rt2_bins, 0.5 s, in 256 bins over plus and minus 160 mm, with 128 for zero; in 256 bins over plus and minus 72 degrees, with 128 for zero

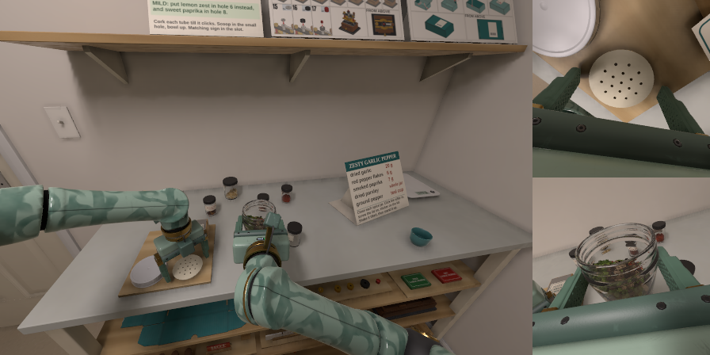R 549 -37 178, 99 -4 -15, -4 -100 -1, 84. L 559 169 28, 0 1 -100, 61 -80 -1, 101. Base. Camera 171 -11 506, 87 -10 -48, -12 -99 0

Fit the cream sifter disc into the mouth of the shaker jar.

0 128 128 128 128 128 128 83 128 128 125 128 127 128 112 128 128 128
